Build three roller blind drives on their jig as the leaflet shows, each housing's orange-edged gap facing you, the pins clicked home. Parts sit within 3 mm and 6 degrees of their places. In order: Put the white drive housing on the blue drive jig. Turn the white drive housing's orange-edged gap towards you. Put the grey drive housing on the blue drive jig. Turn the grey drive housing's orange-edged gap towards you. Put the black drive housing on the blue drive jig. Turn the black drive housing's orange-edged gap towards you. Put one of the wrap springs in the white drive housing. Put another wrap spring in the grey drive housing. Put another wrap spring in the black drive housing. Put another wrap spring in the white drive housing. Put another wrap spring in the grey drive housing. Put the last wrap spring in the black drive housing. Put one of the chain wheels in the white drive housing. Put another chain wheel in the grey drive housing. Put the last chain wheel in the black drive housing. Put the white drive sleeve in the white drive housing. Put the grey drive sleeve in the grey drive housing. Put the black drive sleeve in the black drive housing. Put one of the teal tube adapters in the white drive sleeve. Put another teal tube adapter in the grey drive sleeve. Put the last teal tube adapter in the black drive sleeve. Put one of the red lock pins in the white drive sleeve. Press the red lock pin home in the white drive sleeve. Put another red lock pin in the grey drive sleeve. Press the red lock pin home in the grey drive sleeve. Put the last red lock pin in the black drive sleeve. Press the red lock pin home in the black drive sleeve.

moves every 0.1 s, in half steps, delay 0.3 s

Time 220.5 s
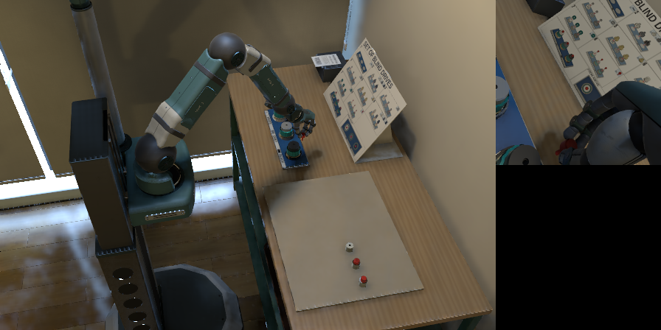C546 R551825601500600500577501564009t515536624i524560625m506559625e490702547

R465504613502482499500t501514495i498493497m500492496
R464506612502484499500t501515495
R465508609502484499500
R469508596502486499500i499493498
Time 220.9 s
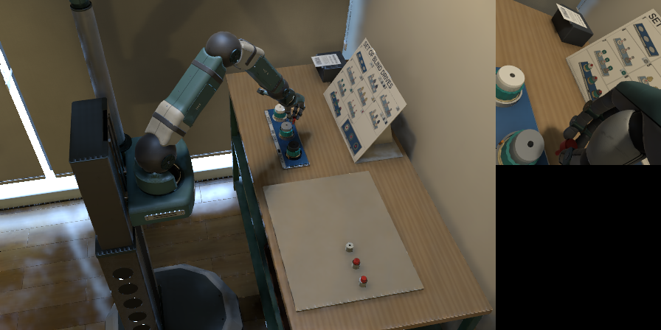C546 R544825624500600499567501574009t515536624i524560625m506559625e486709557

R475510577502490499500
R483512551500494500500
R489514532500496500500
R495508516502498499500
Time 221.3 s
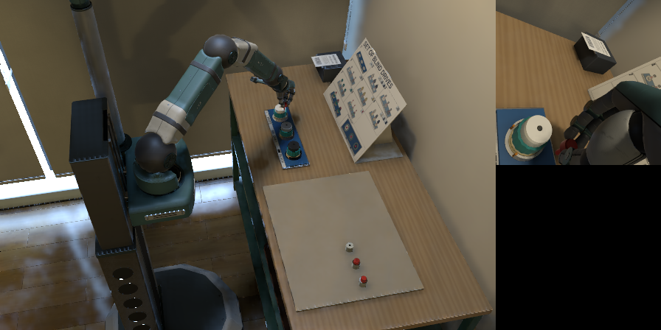C546 R537827645500600500559500581009t515536624i523560625m506559625e484718566

hold
hold
hold
R501506497
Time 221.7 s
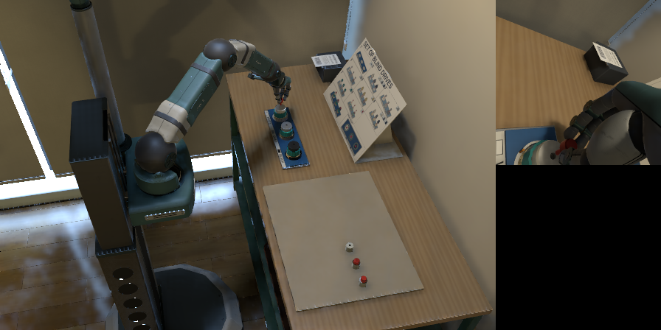C546 R536829651500600500556500583009t515536624i524560625m506559625e483721568

R500510496
R500512496
R499510498
R500510500
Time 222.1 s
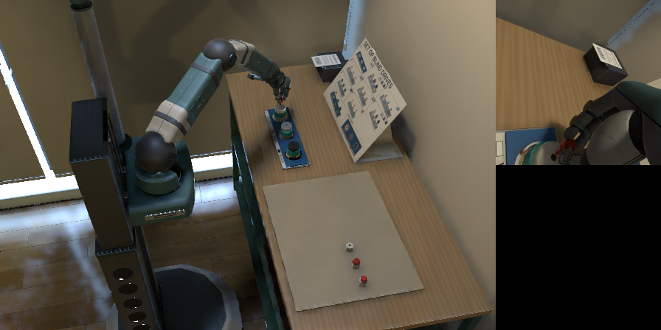C546 R535830651500600500557500582009t515536624i524560625m506559625e484721568

R500510500
R502508499
R499508498
R499508498
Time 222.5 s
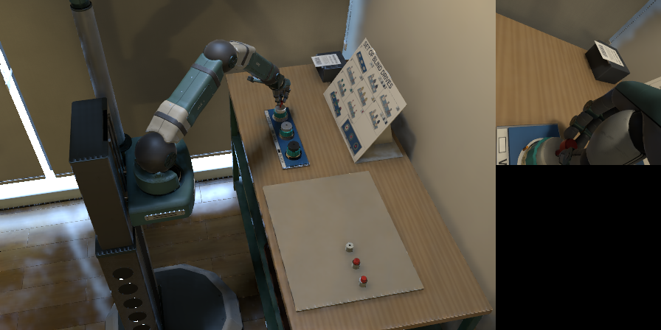C546 R535832651500600500557500582009t515536624i524560625m506559625e484723569

hold
hold
hold
R500508500t502523491i498489496m499488495
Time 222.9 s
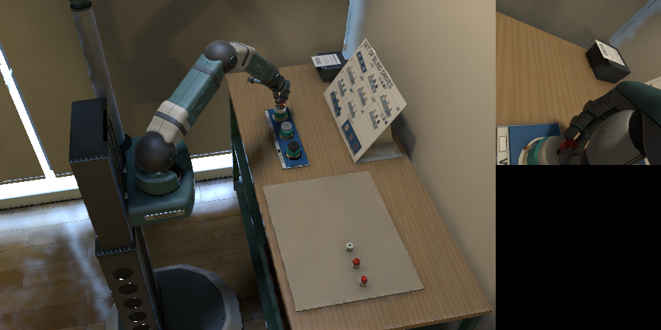C546 R535833650500600500557500582009t515536624i524560625m506559625e484723569

R500512500t503527489i498487495m499486494
R499520498t503527488
R499522498m499486493
R499526498i497487495
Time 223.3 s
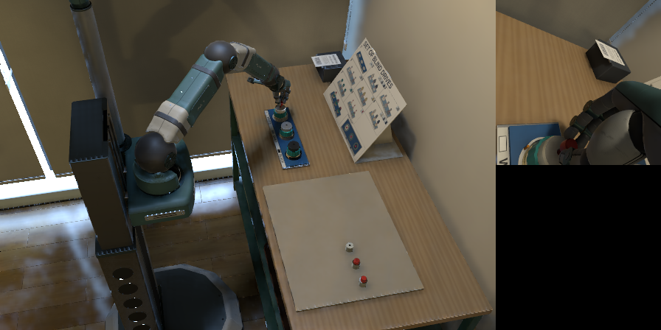C546 R535833650500600500557500582008t515536624i524560625m506559625e484724569

R500530500
R499528498
R499518498t503528488i498488496
R499508498
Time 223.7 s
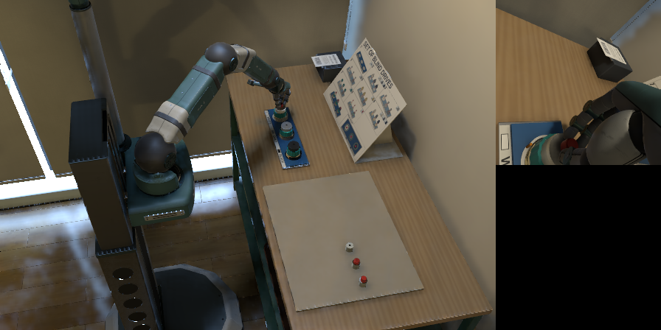C546 R535836651501600501557499582008t515536624i523559625m505558625e485726570

R499500498
R500498500
hold
Rt502521492i498491497m500490496
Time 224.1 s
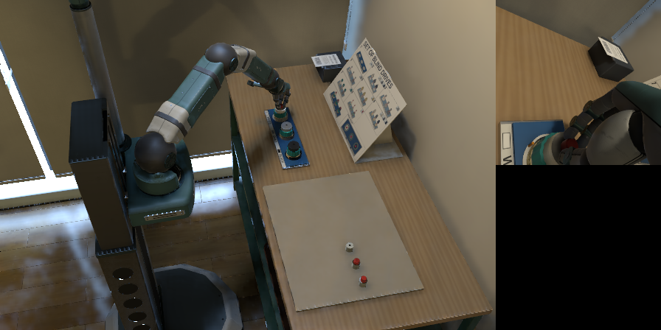C546 R535836650500600500557500582008t515536624i524560625m505558625e485725570

Rt502520493m500491496
Rt501515495i499493498m500493497
Rt500505498i500498499m500497499
Rt500499500i500501500m500501500
Rt500497500i500503500m500503500
Rt500496500i500505500m500505500
Rt500489500i500510500m500510500
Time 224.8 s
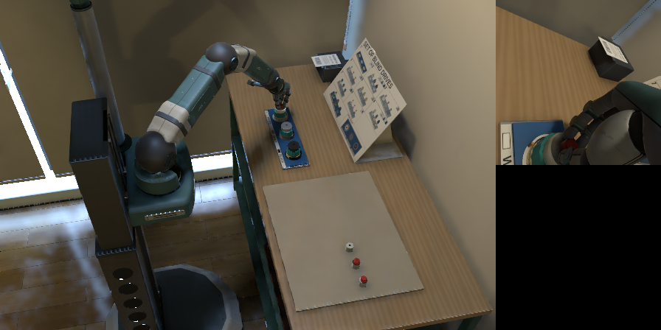C546 R535836650500600500557500582010t515535624i524561625m505559625e485725570

Rt500491500i500507500m501508500
Rt500494500i500503500
Rm501501500
hold
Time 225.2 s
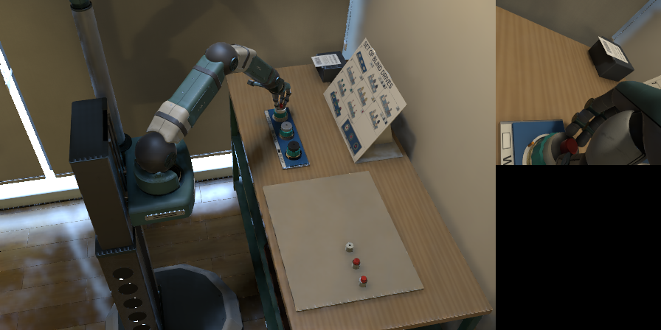C546 R535836650500600500557500582028t515526625i524569625m505568625e485725570

hold
R500494500
R500488500
R499480498
R501476493
R510466471500504500500
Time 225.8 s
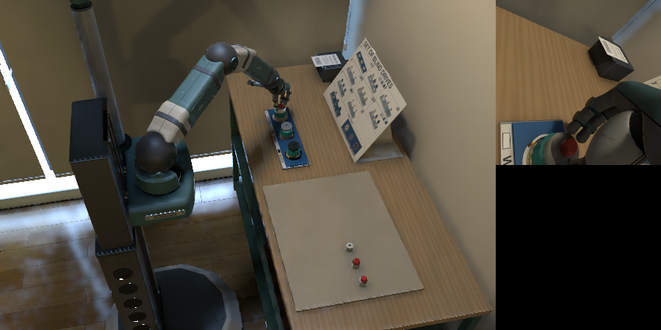C546 R535835651500600500557500582030t515524625i524569625m506569625e484724570

R518462442500508500500
R526464413500512500500
R529476396500516500500
R532486388498518501500
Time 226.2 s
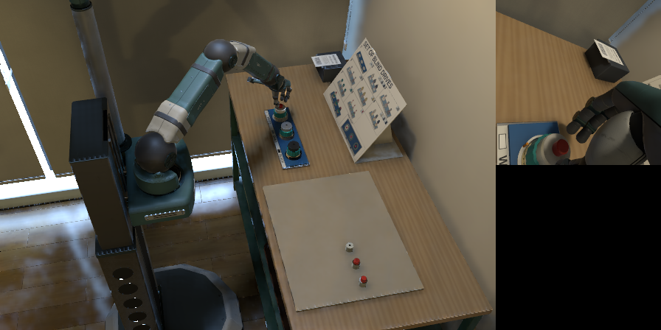C546 R537829647500600500558500581030t515524625i524569625m506569625e484717565

R534490387498518501500
R535492387498518501500
R536494384498518501500
R535498385498520501500
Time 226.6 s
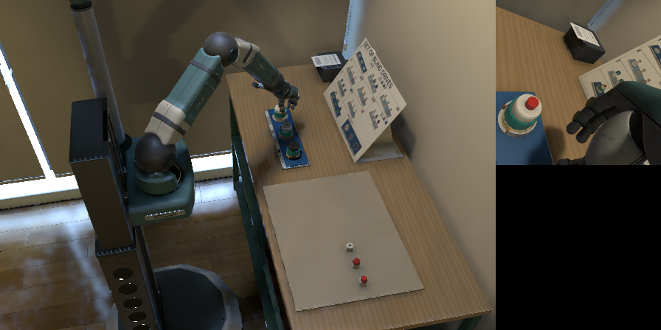C546 R542825626500600501567499574030t515524625i524569625m506569625e486706555

R535498387500520500500
R535500387500522500500
R536500384498522501500
R536500384498522501500
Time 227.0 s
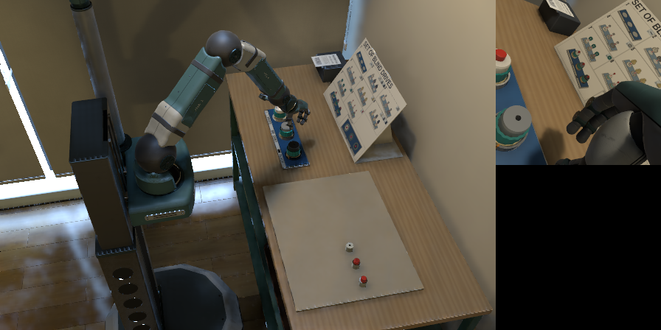C546 R549824602500600500577500564030t515524625i524569625m506569625e489700545

R536500384498522501500
R535500382500524500500
R535500382500524500500
R534500383500524500500
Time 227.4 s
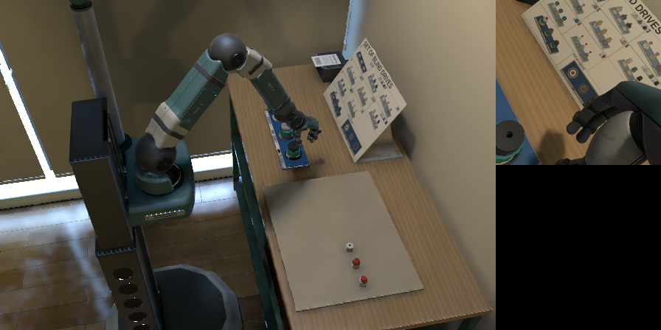C546 R556824579500600500586500551030t515524625i524569625m506569625e492697535

R535500385500524500500
R535500382498524501500
R535500382498524501500
R535500382499524498500
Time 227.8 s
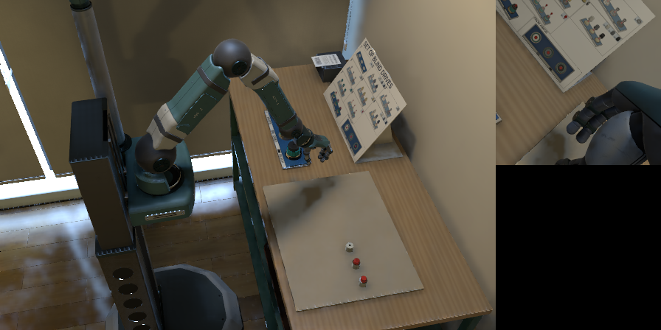C546 R563824556500600501594500535030t515524625i524569625m506569625e495695524

R535500380499526498500
R533502381500526500500
R534504383500524500500
R534506383498522501500
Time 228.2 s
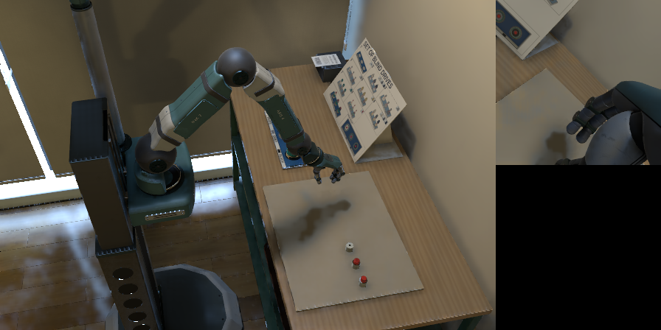C546 R570824533500600500598500518030t515524625i524569625m506569625e498695514

R534508383498522501500
R531512382499524498500
R531516382499522498500
R530522385500522500500
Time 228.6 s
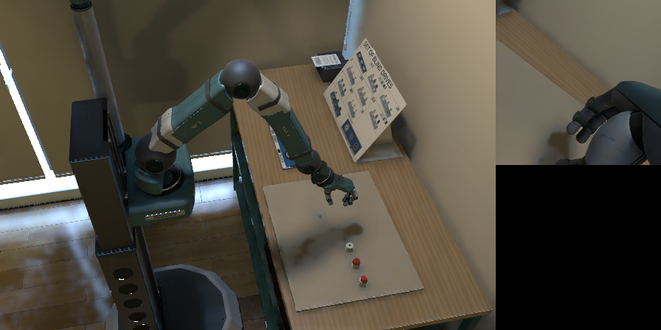C546 R577825509499600500600501500030t515524625i524569625m506569625e502698503

R529530392500520500500
R525540410499516498500
R517544431499510498500
R509540460499506498500
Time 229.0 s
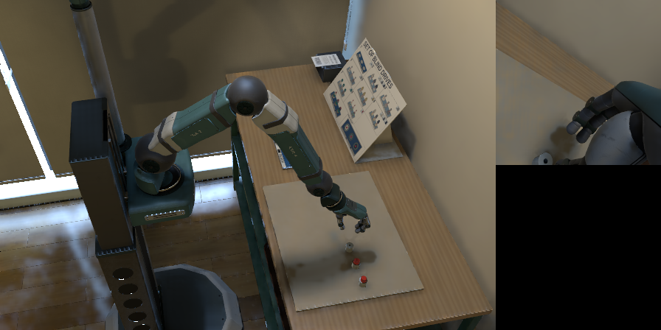C546 R583828486499600501599501484030t515524625i524569625m506569625e506704493

R504530480
R501516493
hold
R499500498500500500500
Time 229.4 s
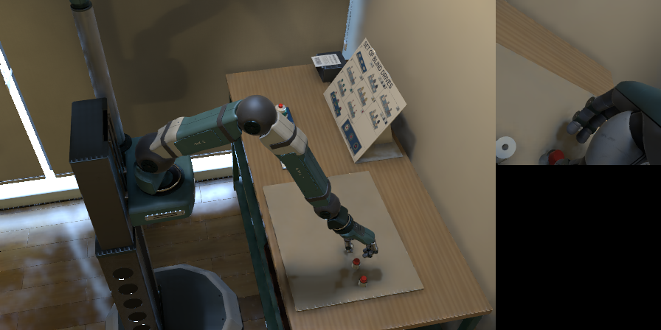C546 R587837474500600500597500477030t515524625i524569625m506569625e510711488

hold
R500502500t500506500i500496500m500495500
R500516500
R497532499t500506500i500496500m500495500
R499532498t500505500i500496500m500495500
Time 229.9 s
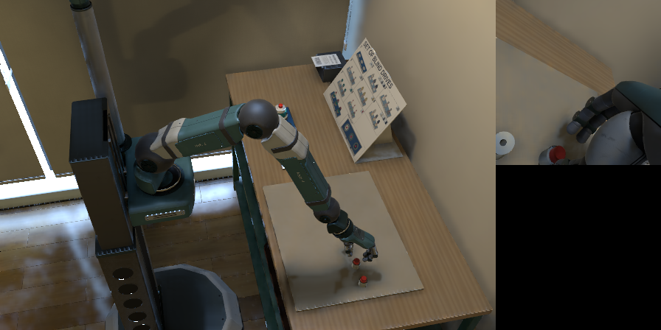C546 R587838474500600500597500477028t515525625i524568625m506568625e511712488

R500522500t500504500i500496500m500495500
R498512501t500505500i500496500m500495500
R498504501t500505500i500495500m500495500
Rt499500500i500495500m500500499
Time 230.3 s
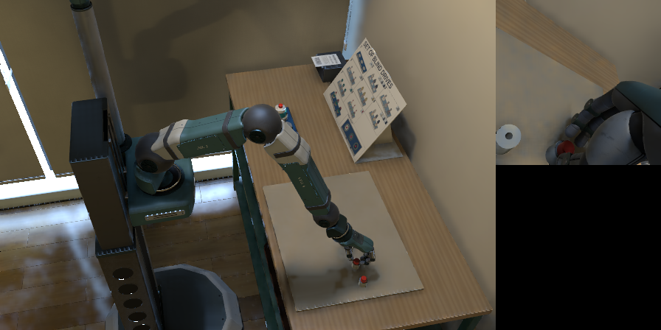C546 R587844474500600500597500477015t515532625i524563625m506562625e513716487

Rt500504499i500499500m500498499
Rt501510497i499497499m500495498
Rt501513496i499497498m500494498
Ri499496498
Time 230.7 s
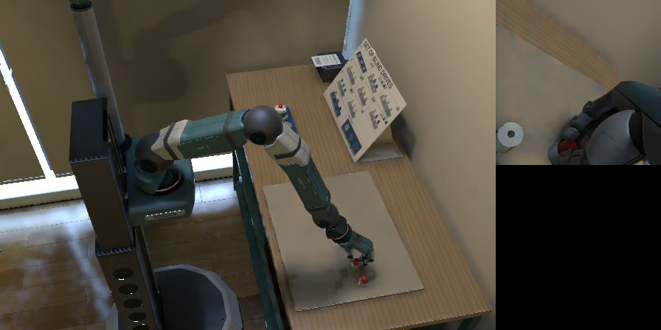C546 R586844474500600500597500477012t515533625i524560626m507560625e513716487

Ri499494498m499493497
R500494500
R500486500
R500474500
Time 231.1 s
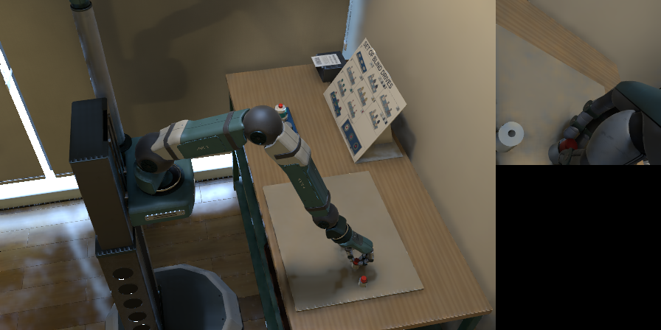C546 R586845474500600500597500477010t515535624i524560625m507559625e513716487

R499462503
R497452513500498500500
R491446531500494500500
R481448561500488500500
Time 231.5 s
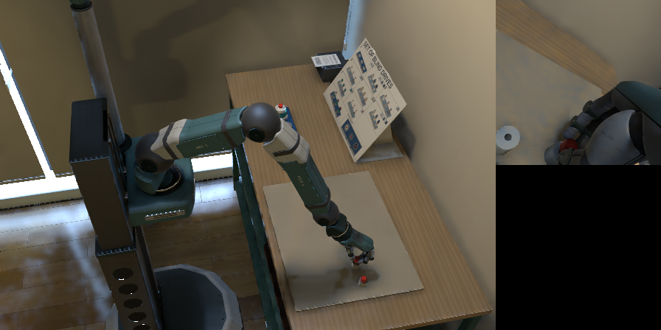C546 R586840474500600500597500477009t515535624i524560625m506559625e511713488

R475456588500484500500
R469468604501480502500t501512496
R467478610501480502500t501514495i499494498
R468484612501478502500t501516495i499493498m500492497
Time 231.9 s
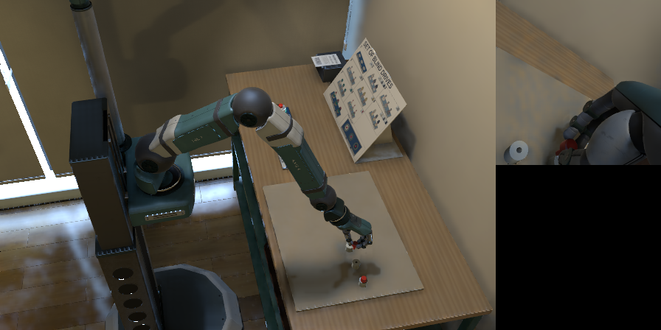C546 R583829485501600500599499484009t515535624i524560625m506559625e505703494

R467488614500478500500
R468492616500476500500
R466496617500476500500i498492497
R465498615501476502500
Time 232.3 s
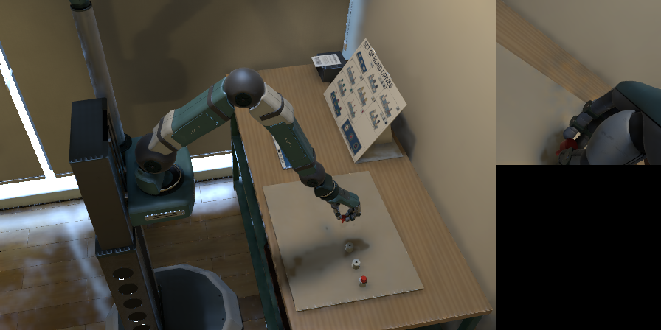C546 R576825507500600500600500500009t516536624i524560625m507559625e501697504

R465498615501476502500
R468498616500476500500
R466500617502474499500
R464500616500476500500
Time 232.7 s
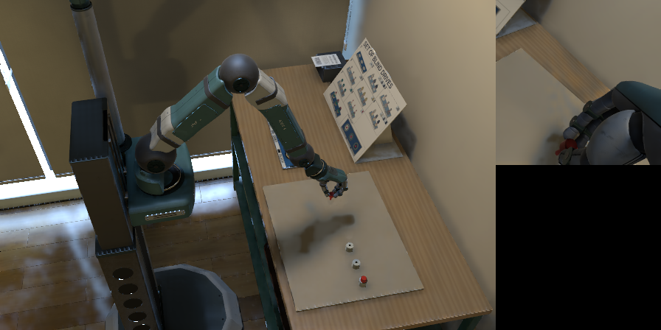C546 R569825530500600499598500517009t515535625i524560625m507559625e498695514

R464500616501476502500
R466500617501476502500
R466500617502476499500
R465500615502476499500
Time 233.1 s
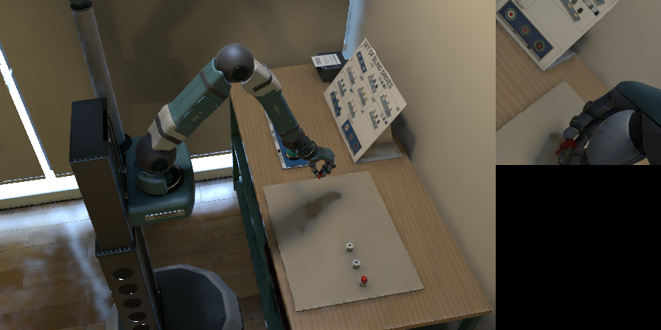C546 R562824553500600500594500535009t515535625i524560625m507559625e495695525

R464500616500476500500
R464502616500476500500
R463502614500478500500
R463502614502478499500
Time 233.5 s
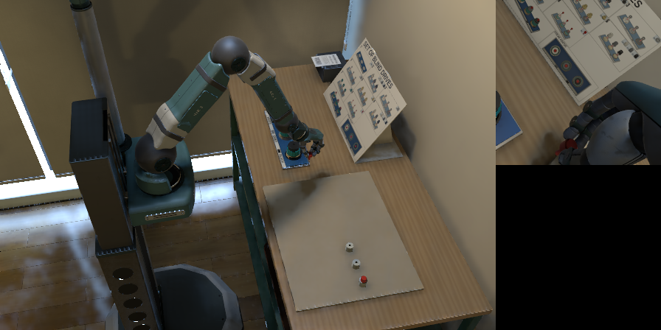C546 R555825576500600500586500551009t515535625i524560625m507559625e492697535

R463504614502478499500
R463506614500480500500
R464508612501480502500
R468508598500484500500
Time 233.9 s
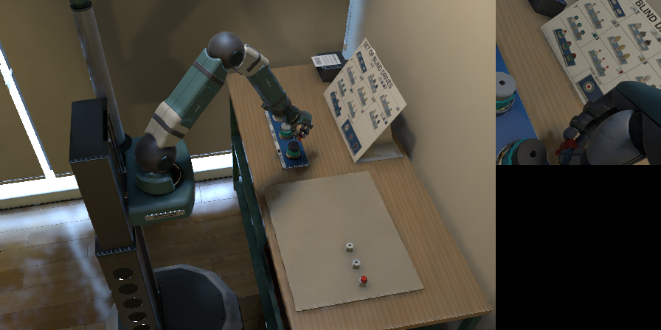C546 R548825600500600500576500565009t515535625i524560625m507559625e489701546

R474510578502488499500
R482512554502492499500
R487514533502494499500t501511496i499495498m499494497
hold
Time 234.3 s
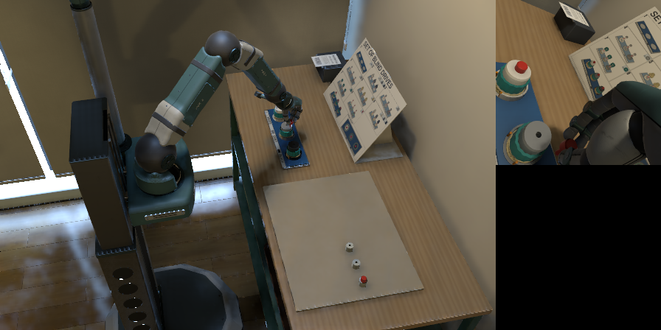C546 R542827619500600499568501573009t515535625i524560625m507559625e487706555

hold
R498500501m500494498
hold
hold
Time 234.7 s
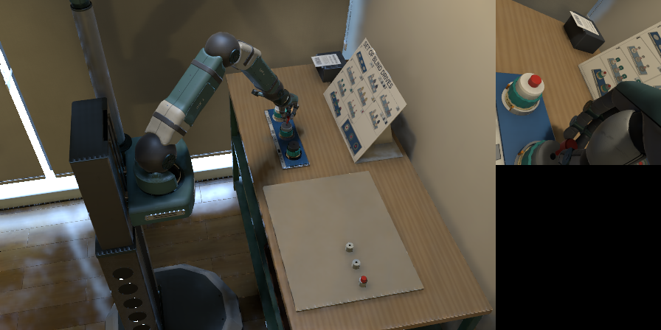C546 R540829624500600500566500575009t516535624i524560625m506559625e487709557

hold
R501504497
R500508496
R501510497
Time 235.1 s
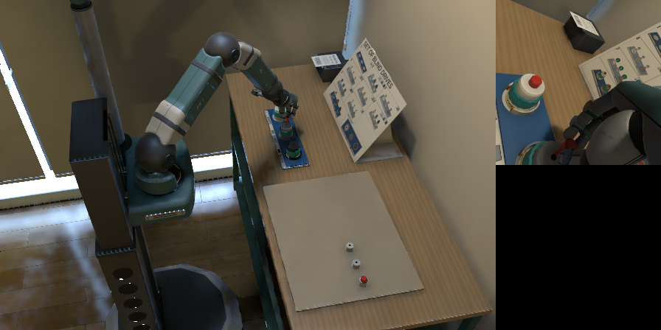C546 R540829624500600500566500575009t516535624i524560625m506559626e487709557

R502510499
R502510499
R500510500
R500508500
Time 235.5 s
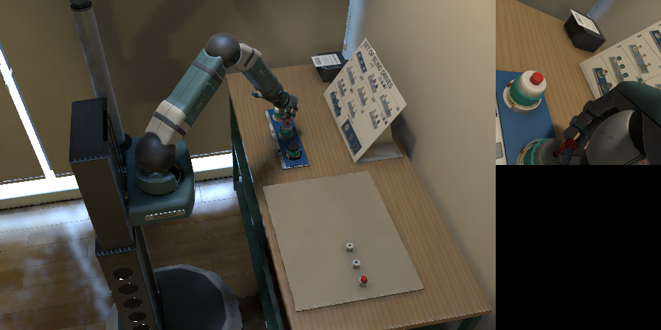C546 R540831623500600500566500575009t516535624i524560625m506559626e487710558

R500508500
hold
Rt500513496i499494498m500493497
Rt500514495i499493498
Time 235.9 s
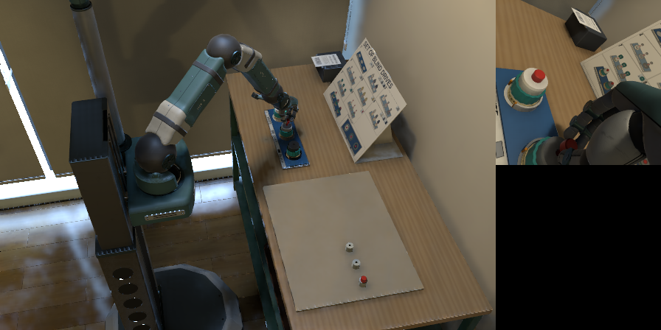C546 R541833623500600500566500575009t516535624i524560625m506559625e488711558

Rt500516495m500492496
Rt501519493i498491497m499490495
R499506498t502527489i497487496m499487494
R497510499t502528488i497487495m499486493
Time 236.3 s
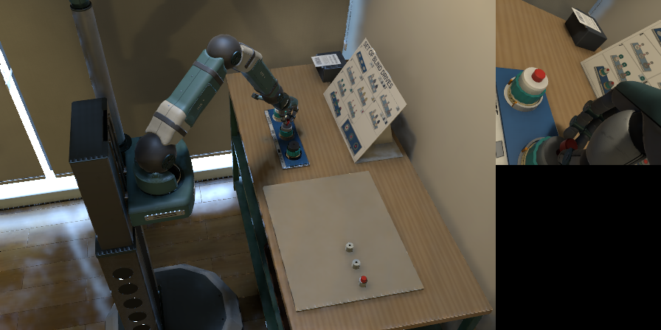C546 R541833624500600500566500575009t516535624i524560625m507559625e488711558

R497518499i498487495
R499524498
R499524498
R497526499
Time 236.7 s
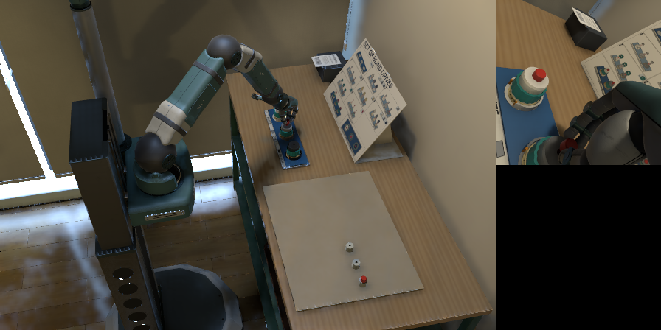C546 R540834623501600500566499575008t515536624i523559625m507559625e488712559

R497526499
R497516499
R499506498
R499498498
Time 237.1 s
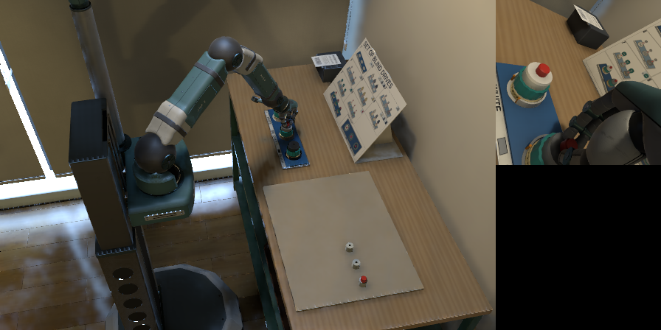C546 R541836623501600501566499575008t515536624i524559625m507558625e489714560

hold
R497498499t503525490i497489496m498487494
Rt502520492i498492497m499490495
R500498500
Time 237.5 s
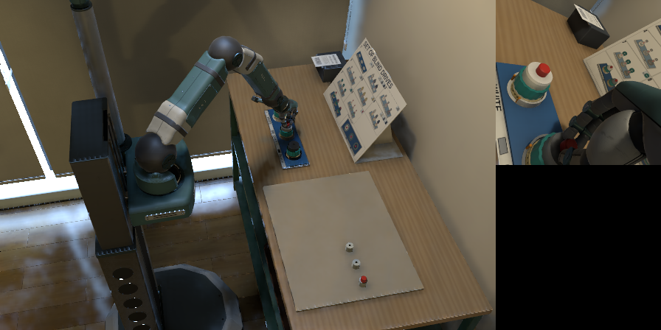C546 R540836623500600500566500575008t515536624i524559625m507559625e488713559

Rm500490496
Ri498490497
hold
Rt501510497i499495499m500495498
